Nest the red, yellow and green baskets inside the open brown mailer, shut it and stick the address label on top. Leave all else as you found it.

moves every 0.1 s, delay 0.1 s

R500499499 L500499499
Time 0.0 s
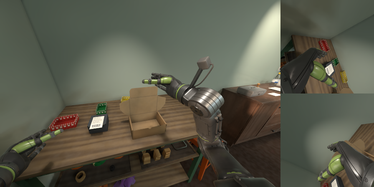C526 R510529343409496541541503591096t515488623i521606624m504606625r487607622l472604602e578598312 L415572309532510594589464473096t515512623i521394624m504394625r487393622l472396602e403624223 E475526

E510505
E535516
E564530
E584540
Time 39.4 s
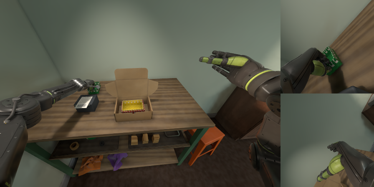C538 R560523328434497575575503566096t515488623i521606624m504606625r487607622l472604602e609592272 L399611406478593531501532405001t515462624i521446626m504447625r487449622l472448610e402556294 E500537

L500477498t501486495i499508497r501503499
L501492498i499509496m500504498l500501500
Lr500502499
Lm500503499
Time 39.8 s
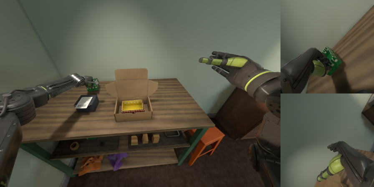C538 R560524328434497575575503566096t515488623i521606624m504606625r487607622l472604602e609592272 L399605406478593531501532405000t516461624i520446625m504448624r488450622l472449610e401553294 E500537

R499500501500499499500t500505501i500495501m500494500r500494500l500496502 L500496497500501501500
R493506515498495495500t500512501i500488501m500488500r500488500l500491505 L497480485499505502500
R486514530496490490500t500512501i500486501m500488500r500488500l500492504 L493464472498510503500
R483516535495488488500t500513500i500488500m500488500r500488500l500494503 L493458464498513504500
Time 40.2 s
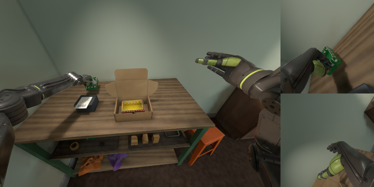C538 R558526333430502572572501570087t515496624i521597626m504598625r488598622l472599605e608592271 L398600402478592531496531405000t516461624i520446625m504448625r487450621l472450610e398551291 E500537

R484516533494488488500t500512500i500489500m500488500r500488500l501492503 L495460461497514504500
R486516530495488488500t500512500i500489500m500488500r500488500l501492503 L498462459497514504500
R486517528495488487500t500513500i500489500m500488500r500488500l501490502 L501464457497515504500e475487465
R486517526495488487500t500511500i500489500m500488500r500488500l500487500 L503467455496515503500
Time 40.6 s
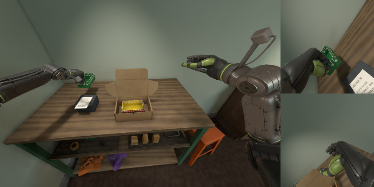C538 R550535349420524554555494583054t515512624i521581626m504582625r488582622l473588610e607590275 L397582383478592532471526408000t516461624i520446625m504448625r487450621l472450610e381541272 E500537

R487517524495488488500t500501500i500499500m500499500r500494500l500491500 L505470454496516503500
R487518523495488488500t501511498i500494499m500497499r500495500l499492499 L509473452496517503500
R486518521495488487500t500502500i500497500m500496500l500496500 L512476451496517502500
R485519520495488487500t500503500m500495500 L515480452496517502500
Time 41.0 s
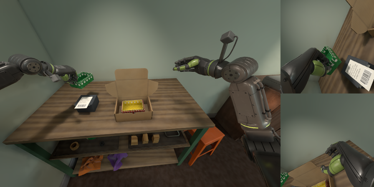C538 R544543358417541539539493592041t515520624i521575625m504577625r488575622l472577609e606587279 L399571366481593532451520415000t516461624i520446625m504448625r487450621l472450610e374541261 E500537

R485520519495488488500t500500501i500499500m500500501 L518483453497518502500
R484522519496488488500t501514497i500493498m500498499 L521487456497519501500
R483523519496488488500t499500500i500499500m500499500 L524491459497519501500
R482524519496489487500t499498500i500501500 L527495465497518501500e497500488
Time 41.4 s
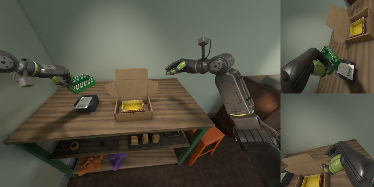C538 R537553367422559520520494598030t516527623i521570624m504574625r488573622l473575609e601583286 L407565347488594533430515430000t516461624i520446625m504448625r487450621l472450610e369544250 E500537

R480526519496489487500 L530499469498518500500
R478529520496488487500 L533502475499519499500
R478528519496489488500 L534505480499519499500
R486517511498494493500 L536508488499518499500
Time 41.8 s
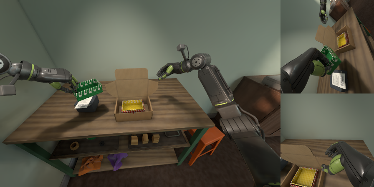C538 R528566375433574501501499600036t515521624i521572625m504573625r488573622l473575609e591578294 L421566334497594533413514452000t516461624i520447625m504448625r487450621l472450610e368545245 E500537

L538509494500518499500
R502499499500500500500 L541511501501518499500t499487495m500502499
R503499498 L543513509502518498500
L542516518502517498500e516493537
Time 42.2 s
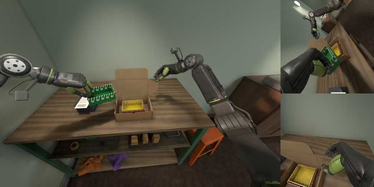C538 R526569377436577498497500600036t515521624i521572625m504573625r488573622l473575609e587576297 L438571333507594533404515478000t515461624i520447625m504448625r487450621l472450610e370544252 E500537

L541517525502516499500e520494541
L540516529502515499500e525498545
L539515532503514498500e530503547
L536515534503513499500e534507546
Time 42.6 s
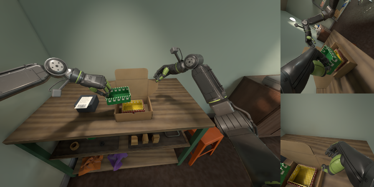C538 R526569377436577498497500600036t515521624i521572625m504573625r488573622l473575609e587576296 L456578345517593532402517502000t515461624i520447625m504448625r487450621l472450610e379542270 E500537

L532513533503511499500e534509540
L520507520502507499500
hold
L499498498
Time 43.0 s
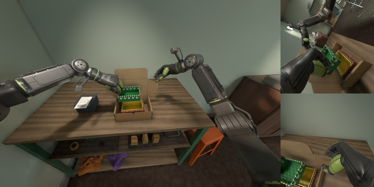C538 R526569376436577498497500600036t515521624i521572625m504573625r488573622l473575609e587576296 L467583356523592532403519517000t515461624i520447625m504448625r487450621l472450610e391544285 E500537

hold
hold
hold
L500500500
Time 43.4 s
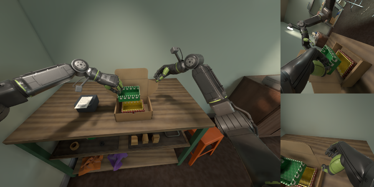C538 R526569376436577498497500600036t515521624i521572625m504573625r488573622l473575609e587576296 L467583356523592532403519516000t515461624i520447625m504448625r487450621l472450610e392545285 E500537

hold
L500499499
hold
hold
L506509502502499507500
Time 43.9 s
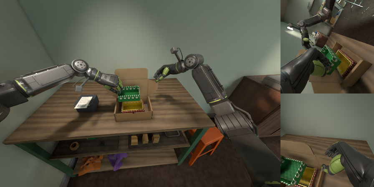C538 R526569376436577498497500600036t515521624i521572625m504573625r488573622l473575609e587576296 L467583356523592532403519516000t515461624i520447625m504448625r487450621l472450610e392545285 E500537

L511520505504499513500
L510525504503499511500
L506525501502499505500
L504522497501500502500
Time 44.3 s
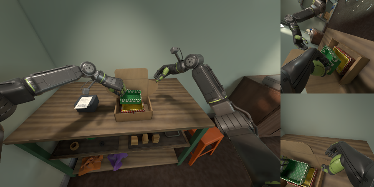C538 R526569376436577498497500600036t515521624i521572625m504573625r488573622l473575609e587576296 L469591358510593536401505516000t515461624i520447625m504448625r487450621l472450610e395544288 E500537

L506516494e503503503
L510509492499500500500
L512504492497499499500
L508506498491499499500
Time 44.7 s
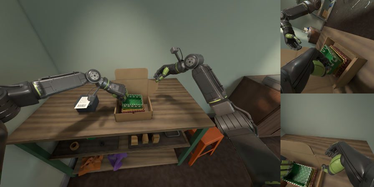C538 R526569376436577498497500600036t515521624i521572625m504573625r488573622l473575609e587576296 L473599356509593535401504515000t515461624i520447625m504448625r487450621l472450610e397545290 E500537

L501509505486498498500t500488496m500501500
L498512506489499497500
L496516504494499497500
L495518501497499497500
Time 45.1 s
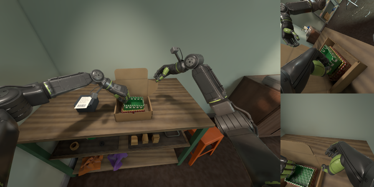C538 R526569376436577498497500600036t515521624i521572625m504573625r488573622l473575609e587576296 L473604357511597520401509513000t515461624i520446625m504448625r487450621l472450610e401551293 E500537

L495517500500500497500e500512501
L497511500501500498500
hold
hold
